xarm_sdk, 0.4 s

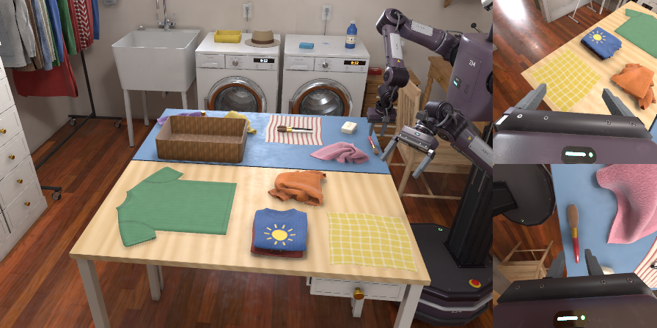R 390 -103 76, -2 -26 -97, 100 -6 0, 38. L 479 390 208, 58 40 -71, 57 -82 0, 110. Base. Camera 975 1482 870, -1 -86 -51, -100 1 0
right.set_servo_cartesian([389.9, -102.6, 75.5, -179.9, 15.0, 86.6])
right.set_gripper_position(295)
left.set_servo_cartesian([479.1, 389.7, 208.2, 179.7, -45.0, 35.1])
left.set_gripper_position(850)
base.move(0.0, 0.0, 0.0)

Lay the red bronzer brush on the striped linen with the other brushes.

right.set_servo_cartesian([389.4, -101.8, 56.0, -179.8, 15.1, 86.7])
left.set_servo_cartesian([479.4, 389.7, 208.0, 179.8, -45.1, 35.0])
